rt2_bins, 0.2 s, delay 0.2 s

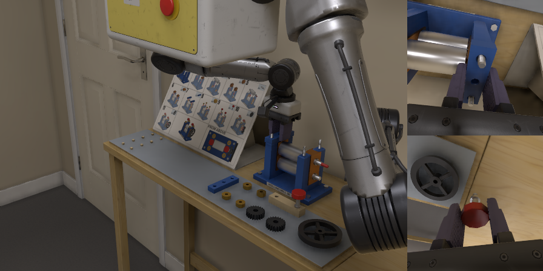R 273 -261 138, 0 1 -100, 50 -87 0, 34. L 404 83 144, 0 0 -100, 1 100 0, 26. Base. Camera -568 -680 668, 61 68 -40, 75 -67 1

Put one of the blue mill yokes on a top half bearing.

0 128 128 128 128 128 128 255 128 128 128 127 127 128 144 128 128 128
